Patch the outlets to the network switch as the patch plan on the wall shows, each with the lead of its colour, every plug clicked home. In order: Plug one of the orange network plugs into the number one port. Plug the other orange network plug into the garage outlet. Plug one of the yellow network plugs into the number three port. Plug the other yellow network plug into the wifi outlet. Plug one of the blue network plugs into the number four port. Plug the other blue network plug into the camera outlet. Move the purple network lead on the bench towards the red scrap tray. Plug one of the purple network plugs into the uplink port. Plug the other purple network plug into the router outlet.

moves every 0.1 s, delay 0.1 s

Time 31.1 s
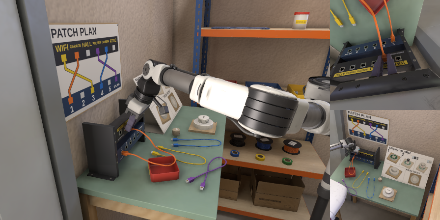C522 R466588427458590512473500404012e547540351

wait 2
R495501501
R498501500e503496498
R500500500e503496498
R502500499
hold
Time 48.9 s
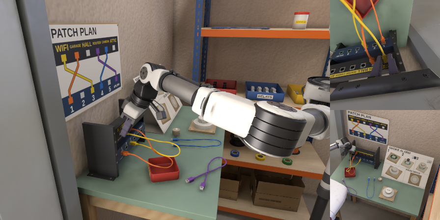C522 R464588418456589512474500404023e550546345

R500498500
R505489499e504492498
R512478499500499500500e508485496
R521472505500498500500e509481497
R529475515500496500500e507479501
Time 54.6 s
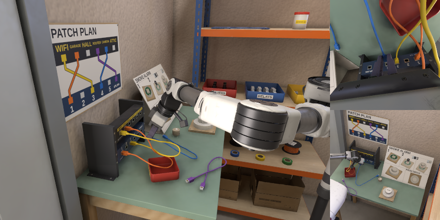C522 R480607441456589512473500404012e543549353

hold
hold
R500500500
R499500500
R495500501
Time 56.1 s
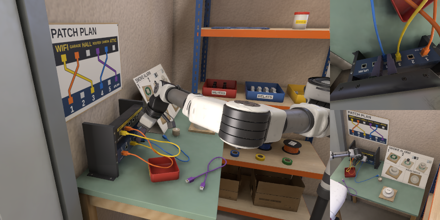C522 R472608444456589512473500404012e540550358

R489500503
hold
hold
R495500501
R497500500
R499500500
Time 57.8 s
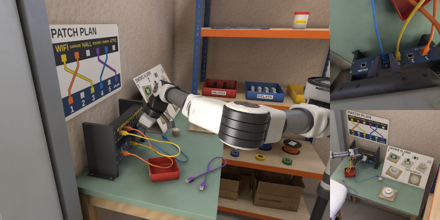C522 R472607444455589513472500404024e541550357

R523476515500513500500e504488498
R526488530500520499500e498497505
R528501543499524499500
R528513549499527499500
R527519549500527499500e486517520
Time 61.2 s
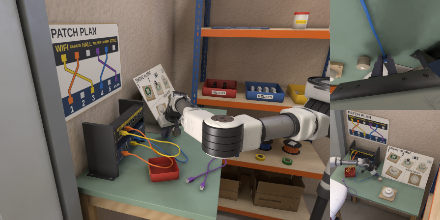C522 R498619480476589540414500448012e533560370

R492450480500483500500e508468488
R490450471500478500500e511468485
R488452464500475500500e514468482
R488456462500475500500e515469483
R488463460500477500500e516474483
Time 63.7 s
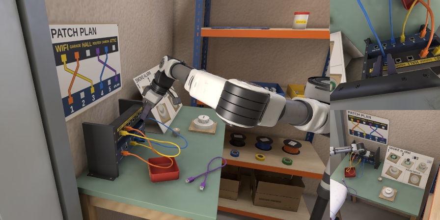C522 R476588452455589512473500404012e540540364

R494500502e499498503
R493500502
R492500502
R490500503
R490500503
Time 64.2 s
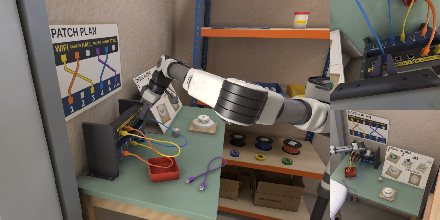C522 R474588453456589512473500404012e539540365

hold
hold
R495500501
R497500500
R499500500
R501500499
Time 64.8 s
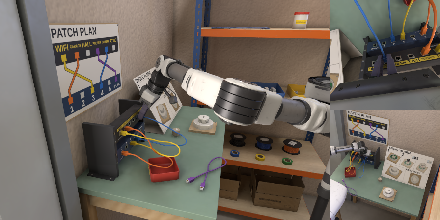C522 R474588453456589512473500404012e539540366

R502500499
hold
hold
R502500499500500500512
hold
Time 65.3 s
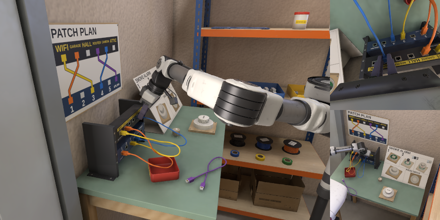C522 R474588453455588513473500404012e539541365

hold
hold
R503493499
R509481497500500499500e505488498
R522476495499502497500e509484493
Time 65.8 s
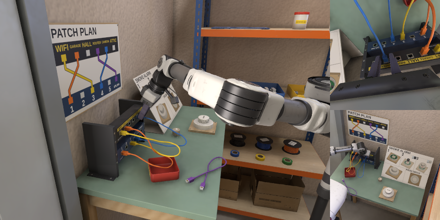C522 R475587452455588513473500404024e539540364

R538482494498504495500e512487486
R552493493497507493500e513492482
R562502491497508492500e514495480
R567506489497508491500e514497479
R570507488496508490500e513499481
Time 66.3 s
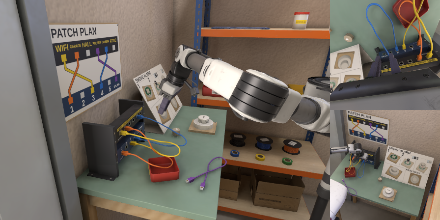C522 R502581449467593513463500407024e547534355

R569512488495509490500e511501483
R567520488495510490500e509505486
R562530488495510490500e505509488
R557539488495509490500e501514492
R553546489494509490500e497515495
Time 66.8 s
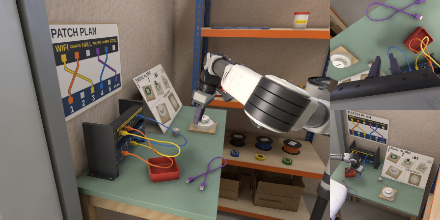C522 R532591444482598510450500414024e551536349

R549550489494509491500
R543546491495508492500
R535538492496506494500
R523525495497504496500
R511511498
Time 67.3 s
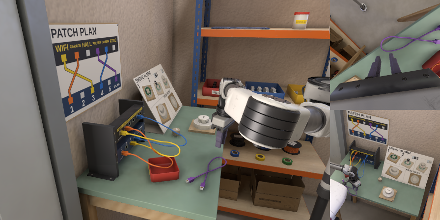C522 R554614439496600503438500421024e548545349

hold
R500500500
hold
R501506501
R503516502500501500500
R504524502e494508506
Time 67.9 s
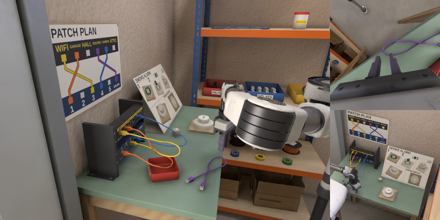C522 R555616439497600502438500422024e547545349

R503525501500501500500e495507505
R502521501500501500500e495509504
R501516500e496510504
R500511500e498505502
Re500501501
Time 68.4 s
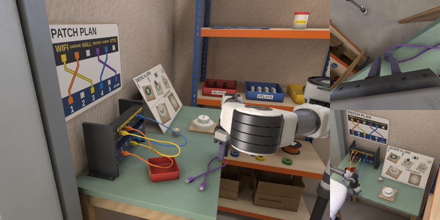C522 R556627440497600502437500423024e544550352

hold
R500502500
hold
R500502500500500499476
hold
hold
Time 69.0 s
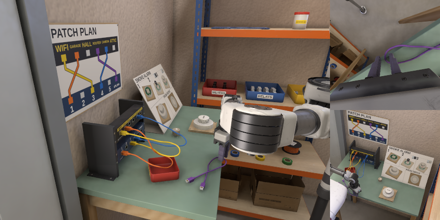C522 R556627440497600502437499423023e544550352

hold
hold
hold
hold
hold
R496488511502495501500
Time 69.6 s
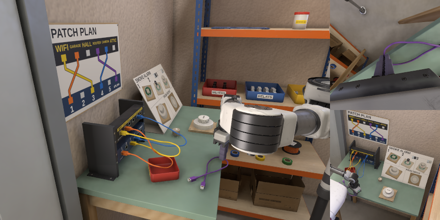C522 R556627439497600501437499423003e544550352

R490473520503489502500
R484461526503484503500
R483457527502483503500e493475521
R482455529502482504500
R482456529502482504500
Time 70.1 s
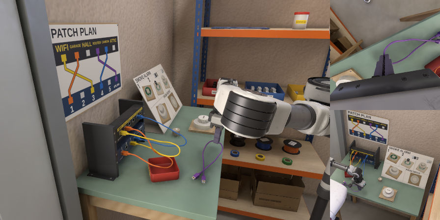C522 R548609451491600504458500409003e541541361

R483459529502483505500
R483461529502484505500e491489530
R483462530501484505500e490491532
R482464530501484504500e490495534
R483466530501485505500e491495536
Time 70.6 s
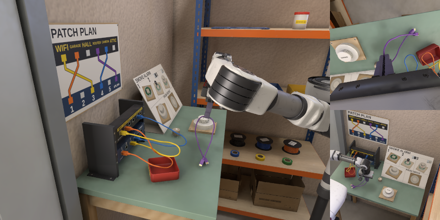C522 R539588466482598502487500401003e537533376

R484468530501485505500
R485470527500487504500
R487474523500489504500
R493485514500493503500
R497495505
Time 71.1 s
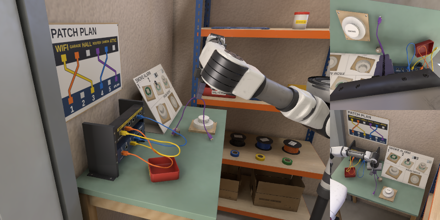C522 R532575478476597498507500400003e536528389

hold
hold
hold
hold
hold
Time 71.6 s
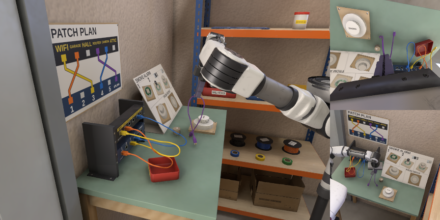C522 R532575478476597498508500400003e536527391

hold
hold
hold
hold
hold
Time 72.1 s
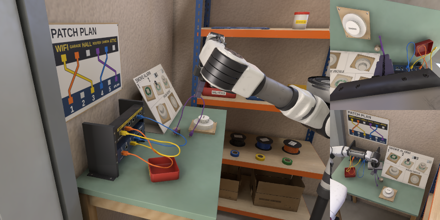C522 R532575478476597498508500400003e536527391

hold
hold
hold
hold
hold
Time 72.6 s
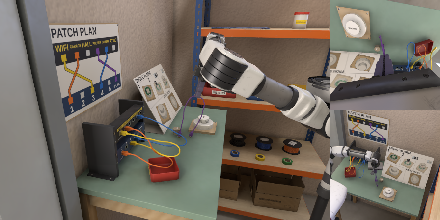C522 R532575478476597498508500400003e536527391

hold
hold
hold
hold
hold
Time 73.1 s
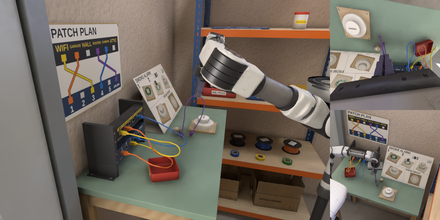C522 R532575478476597498508500400003e536527391

hold
hold
hold
hold
hold
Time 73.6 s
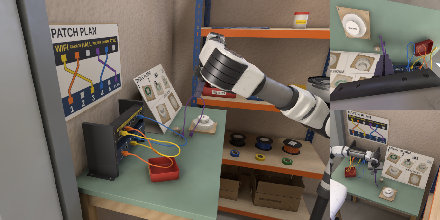C522 R532575478476597498508500400003e536527391

hold
hold
hold
hold
hold
R504497486500503498500
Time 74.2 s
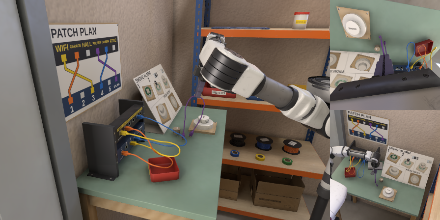C522 R532575478476597498508500400003e536527391

R508495471500507497500
R511499458500507496500e506509456
R511507453500505495500e509512452
R511516451500503495500
R510523452500503496500
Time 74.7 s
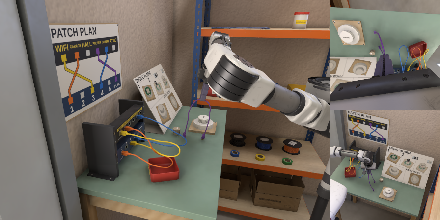C522 R536575464480598500500500400003e538531375

R508529454499503496500
R506533457499504496500
R502538461499505496500
R500541465499506496500e517532464
R497543469499507497500e518530469
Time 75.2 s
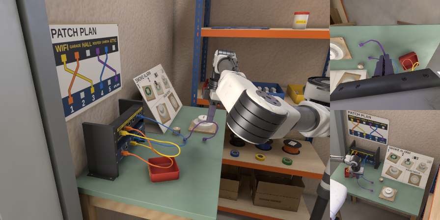C522 R540592439488599501492500400003e547549348

R496543473499508497500e518529472
R496543476499509498500
R497541478499510498500
R499538483500512499500
R501535487500514499500
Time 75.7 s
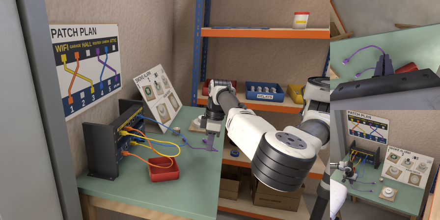C522 R539612428492600501478500402003e554561338

R502531491500515500500
R503526493500514500500e510512492
R502516496500509500500e506504495
Re502501499
hold
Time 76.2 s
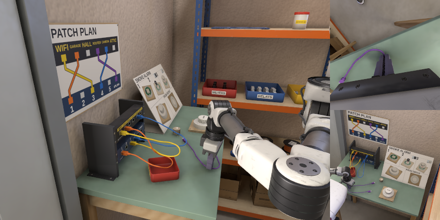C522 R540626423494600503457500410003e560569333

hold
R500500500500500500521
hold
hold
hold
hold
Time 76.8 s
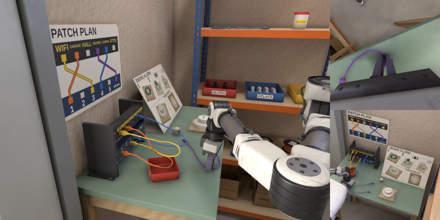C522 R540626423494600503457500410016e560570333

hold
R500498500
R499488501500502501500
R498476505501505502500
R493472519503512505500
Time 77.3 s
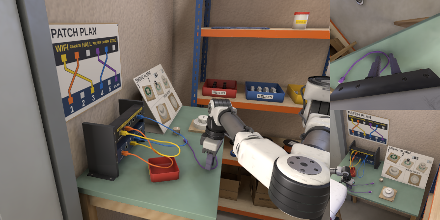C522 R539622424493600504454500411024e560568333

R488475534505518507500
R483481546507523509500e474495525
R482486551508525509500e475500526
R482491553509525509500e476508528
R482495554510525508500e479513526
